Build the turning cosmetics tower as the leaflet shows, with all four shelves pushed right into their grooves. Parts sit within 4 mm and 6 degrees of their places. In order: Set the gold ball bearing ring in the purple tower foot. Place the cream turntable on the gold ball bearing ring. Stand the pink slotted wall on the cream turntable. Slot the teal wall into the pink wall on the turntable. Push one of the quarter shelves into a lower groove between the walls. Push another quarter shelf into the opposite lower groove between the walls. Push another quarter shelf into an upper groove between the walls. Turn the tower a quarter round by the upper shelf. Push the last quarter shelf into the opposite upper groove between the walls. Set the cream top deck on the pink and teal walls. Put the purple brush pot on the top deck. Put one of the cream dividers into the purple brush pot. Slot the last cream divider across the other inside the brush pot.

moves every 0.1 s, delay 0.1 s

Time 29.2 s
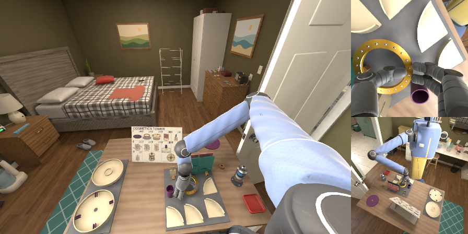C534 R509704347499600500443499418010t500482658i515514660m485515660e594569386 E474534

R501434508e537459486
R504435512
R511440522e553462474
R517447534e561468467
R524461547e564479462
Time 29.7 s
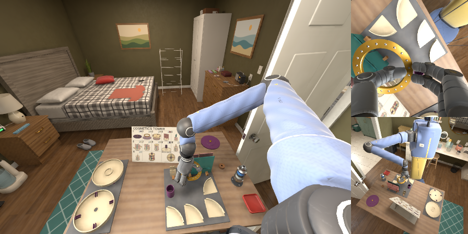C534 R512673352499600500443500418010t500482658i515514660m485515660e604552383 E474534

R529476555e564492460
R532490559e558501462
R533501561e548507466
R532508561e542509470
R533513560e534510474
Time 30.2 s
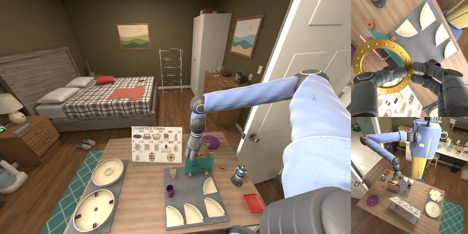C534 R527661380499600499443498418010t500482658i515514660m485515660e624546371 E474534

R532518557
R531523555
R530529553
R529533552t500516491m500485491
R528537552e506512496
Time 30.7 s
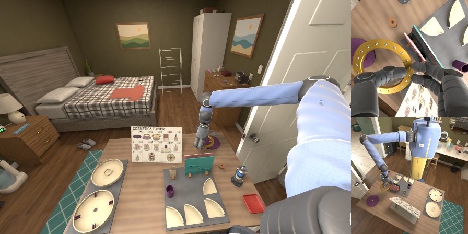C534 R545673411499600498443498418010t500482658i515514660m485515660e629552365 E474534

R528540551e500512500
R527541550e499514502
R527541549e496518505
R528539550e491518507
R527539549e486519510
